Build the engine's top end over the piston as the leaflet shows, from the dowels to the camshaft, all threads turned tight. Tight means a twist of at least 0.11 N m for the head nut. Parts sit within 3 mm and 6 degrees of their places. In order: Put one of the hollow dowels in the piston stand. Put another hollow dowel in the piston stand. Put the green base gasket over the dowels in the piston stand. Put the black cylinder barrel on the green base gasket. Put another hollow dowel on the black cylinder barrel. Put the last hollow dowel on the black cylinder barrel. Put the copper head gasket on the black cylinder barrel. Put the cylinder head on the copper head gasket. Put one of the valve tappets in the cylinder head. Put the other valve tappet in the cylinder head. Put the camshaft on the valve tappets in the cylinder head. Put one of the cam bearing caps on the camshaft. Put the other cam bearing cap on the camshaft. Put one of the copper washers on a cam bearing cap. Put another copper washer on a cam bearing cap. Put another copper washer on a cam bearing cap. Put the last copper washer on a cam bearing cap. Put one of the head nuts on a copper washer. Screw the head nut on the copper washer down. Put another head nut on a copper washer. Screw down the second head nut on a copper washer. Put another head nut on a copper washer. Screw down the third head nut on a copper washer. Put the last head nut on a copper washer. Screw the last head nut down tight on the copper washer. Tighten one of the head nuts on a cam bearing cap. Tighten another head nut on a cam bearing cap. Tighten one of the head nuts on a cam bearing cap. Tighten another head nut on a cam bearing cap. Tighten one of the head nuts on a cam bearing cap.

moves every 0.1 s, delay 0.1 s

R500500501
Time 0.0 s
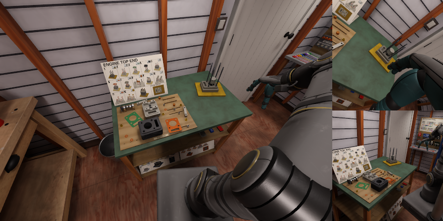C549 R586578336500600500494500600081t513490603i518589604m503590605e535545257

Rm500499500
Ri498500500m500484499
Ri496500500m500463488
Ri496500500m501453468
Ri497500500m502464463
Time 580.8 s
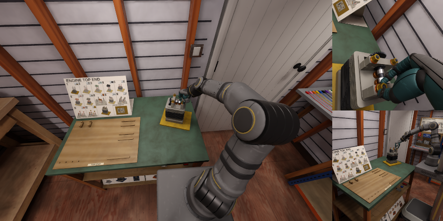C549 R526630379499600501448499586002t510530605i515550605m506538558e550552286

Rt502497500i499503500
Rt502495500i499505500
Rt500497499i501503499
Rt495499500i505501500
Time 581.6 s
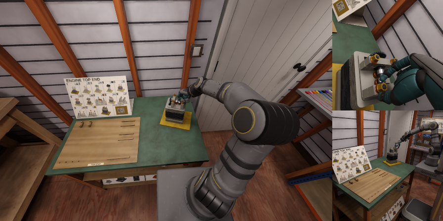C549 R526630379499600501448499586006t504527605i521552605m506538558e550552286

Rt507510498i496490497
Rt509511498i495489497
Rt509507499i496494498
hold
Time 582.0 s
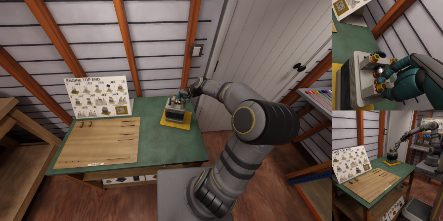C549 R526630379499600501448499586000t504533604i521545604m506538558e550552286

Rt510507498
R500501501i498494497
Rt510509497i497493497
hold
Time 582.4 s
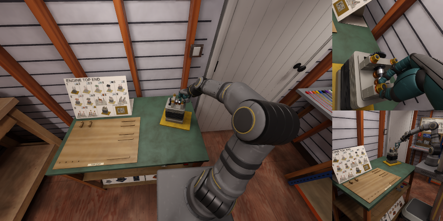C549 R526630379499600501448499586000t506531605i519547605m506538558e550552286

R500500500t509511496i497492496
Ri498491497
hold
Rt503499500i499502500
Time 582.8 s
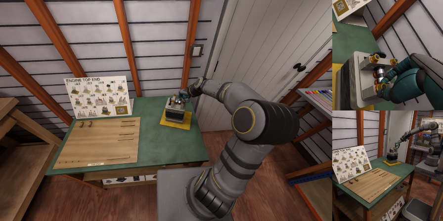C549 R525630379499600501448499586002t510529605i514549605m506538558e550552287

Rt502496500i499505500
Rt501496500
Rt497497500i503503500
Rt492500500i508499500
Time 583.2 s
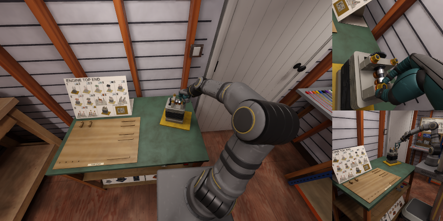C549 R525630379499600500448499586007t513526605i513553605m506538558e550552287

Rt489504500i510496500
Rt492506499i508495499
Rt498507499i502494499
Rt505509499i497491498
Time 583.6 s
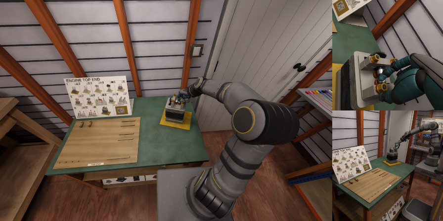C549 R525630379499600500448499586004t503528605i523551605m506538558e550552287

Rt509511498i495489497
Rt510508499i496493498
hold
hold
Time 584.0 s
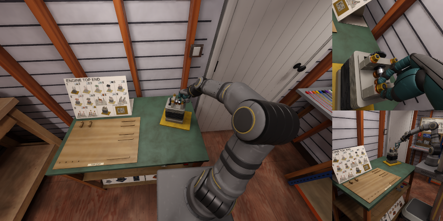C549 R526630379499600501448499586000t504532604i520546605m506538558e550552287

Rt509508497i497494497
Rt509509497
Rt510510497i497493497
Rt509511497i497492497
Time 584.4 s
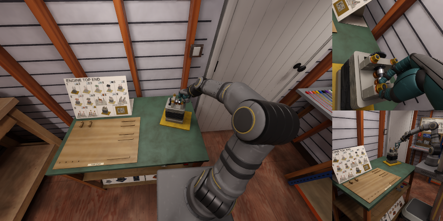C549 R525630379499600501448499586000t507530605i518548605m506538558e550552287

Rt508511496
hold
Rt503500499i499501500
Rt502497500i499504500
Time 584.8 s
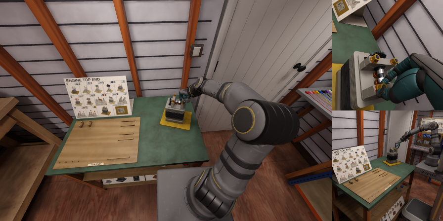C549 R525630379499600501448499586002t512529605i513550605m506538558e550552287

Rt501496500i499505500
Rt498497500i501503500
Rt493499500i506501500
Rt490503500i510497500
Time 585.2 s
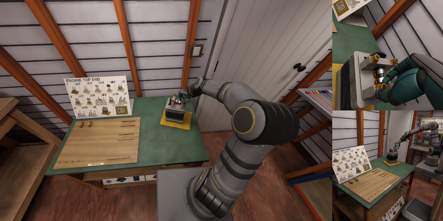C549 R525630379499600500448499586008t513526605i513554605m506538558e550552287

Rt490505500i510495500
Rt495507499i505494499
Rt503509499i499492498
Rt508511498i495490497
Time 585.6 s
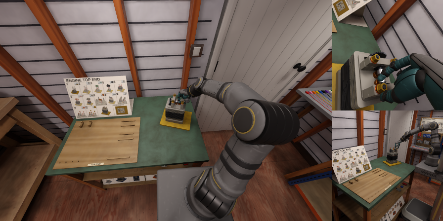C549 R525630379499600501448499586002t502529605i524550605m506538558e550552287

Rt509511498i495490497
Rt509507499i496495498
Rt510506499
Rt510507498
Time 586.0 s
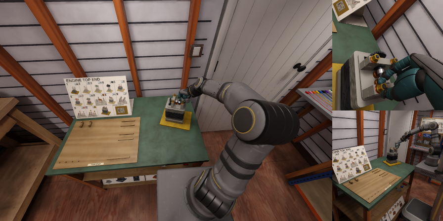C549 R526630379499600501448499586000t504532604i520545605m506538558e550552287

Rt510508497i498494497
Rt509509497i497493497
Rt509510497
Rt508511496i497492497
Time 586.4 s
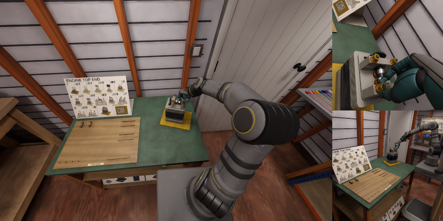C549 R526630379499600501448499586000t508530604i518548605m506538558e550552287

Rt508511496
hold
Rt503498500i499503500
Rt502496500i499505500
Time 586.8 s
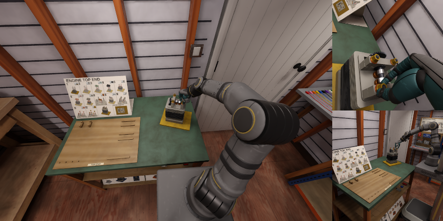C549 R526630379499600501448499586002t512529605i513550605m506538558e550552287

Rt500496500i500505500
Rt495498500i504502500
Rt491501500i509499500
Rt489504500i510496500
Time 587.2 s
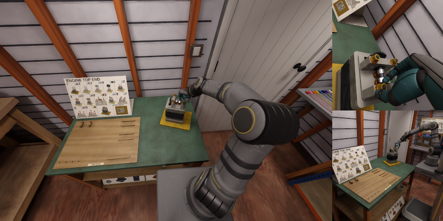C549 R525630379499600500448499586008t512525605i514554605m506538558e550552287

Rt493506500i507495500
Rt499508499i501493499
Rt506510499i496490498
Rt509511498i495489497
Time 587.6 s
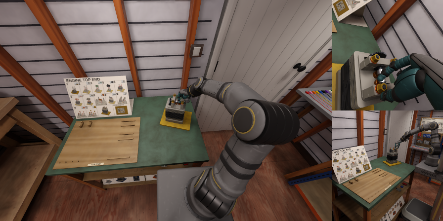C549 R526630379499600501448499586001t502530605i523549605m506538558e550552287

Rt510507499i496494498
hold
Rt509507498
Rt509508497i497494497
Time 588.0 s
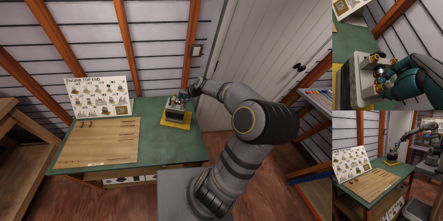C549 R526630379499600501448499586000t505531605i519546605m506538558e550552287

Rt509509497
Rt509510497i497493497
Rt509511496
Ri498491497
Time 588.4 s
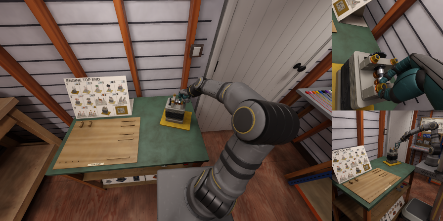C549 R525630379499600501448499586001t508530605i517548605m506538558e550552287

hold
Rt503499500i498502500
Rt502496500i499504500
Rt501496500i499505500
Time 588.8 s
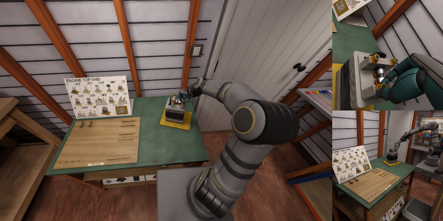C549 R525630379499600501448499586003t512529605i513550605m506538558e550552287

Rt497497500i502503500
Rt492500500i507500500
Rt489503500i510497500
Rt490505499i509495499
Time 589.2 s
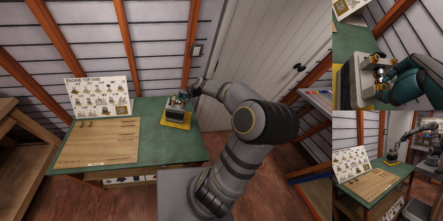C549 R525630379499600500448499586008t510525605i515554606m506538558e550552287

Rt497507499i504494499
Rt504509499i498492498
Rt509511498i495489497
Rt510508499i495492498
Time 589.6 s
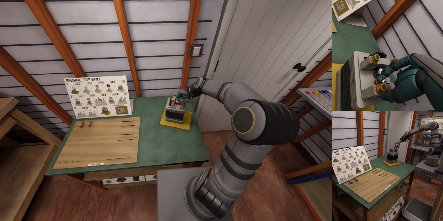C549 R526630379499600501448499586000t503531604i523547604m506538558e550552287

hold
Rt509507499i497495498
R500501500t509508498
Rt509509497i497494497
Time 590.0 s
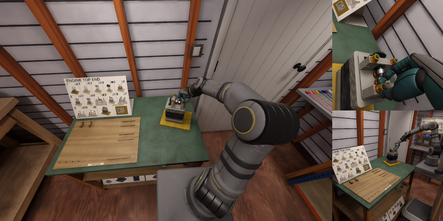C549 R526630379499600501448499586000t505531605i519547605m506538558e550552287

Rt509509497i497493497
Rt509510497
Rt509510496i498491496
Rt508511496i499491497
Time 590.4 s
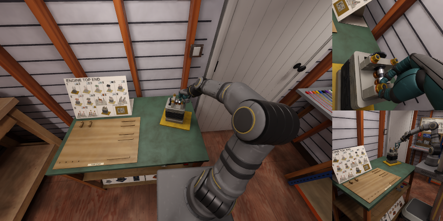C549 R525630379499600501448499586001t508530605i516549605m506538558e550552287

Rt504500500i498501500
Rt503497500i499503500
Rt502495500i499505500
Rt499496500i501503500
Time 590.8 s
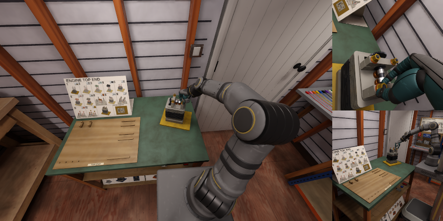C549 R525631379499600501448499586004t512528605i513552605m506538558e550552287

Rt494499500i505501500
Rt490502500i509498500
Rt490505500i510495500
Rt494506499i506494499
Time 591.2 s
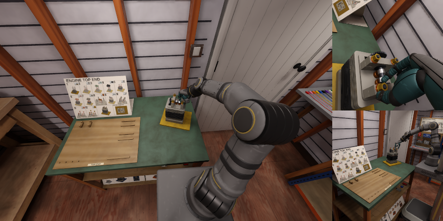C549 R526631379499600500448499586008t508526605i518554605m506538558e550552287

Rt501508499i500493498
Rt507510498i496490497
Rt509511498i495490497
Rt509507499i496494499
